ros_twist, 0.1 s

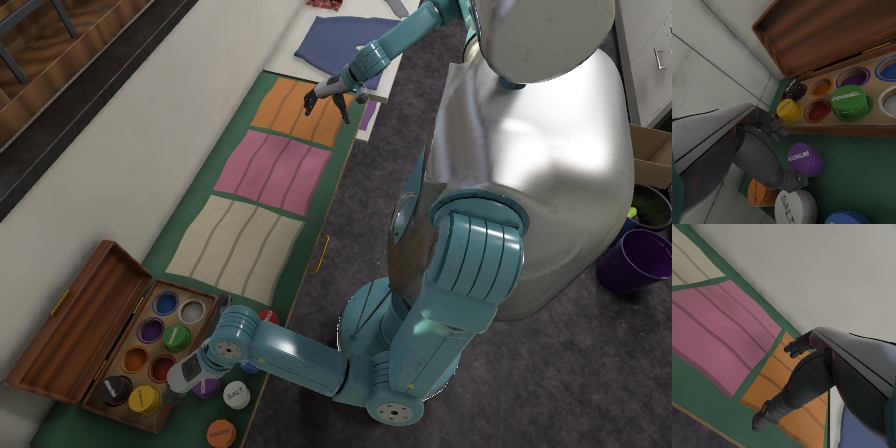R 400 -321 903, 0 0 -100, 100 0 0, 96, tips 15 -12 123, 21 106 124, 4 106 125. L 431 424 857, 0 0 -100, -71 -71 0, 63, tips 15 -8 124, 21 -85 125, 4 -86 125. Base. Camera 162 506 1696, 12 -52 -85, -96 -29 4

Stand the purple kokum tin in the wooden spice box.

right_twist: {linear: {x: 0.000, y: 0.000, z: 0.000}, angular: {x: 0.00, y: 0.00, z: 0.00}}
right_gripper: {position: 0.096}
right_thumb: {thumb_x: 0.000, thumb_y: 0.000, thumb_z: 0.000}
right_index: {index_x: 0.000, index_y: 0.000, index_z: 0.000}
right_middle: {middle_x: 0.000, middle_y: 0.000, middle_z: 0.000}
left_twist: {linear: {x: 0.001, y: 0.000, z: -0.083}, angular: {x: 0.00, y: 0.00, z: 0.00}}
left_gripper: {position: 0.063}
left_thumb: {thumb_x: 0.000, thumb_y: 0.000, thumb_z: 0.000}
left_index: {index_x: 0.000, index_y: 0.000, index_z: 0.000}
left_middle: {middle_x: 0.000, middle_y: 0.000, middle_z: 0.000}
cmd_vel: {linear: {x: 0.000, y: 0.000}, angular: {z: 0.00}}
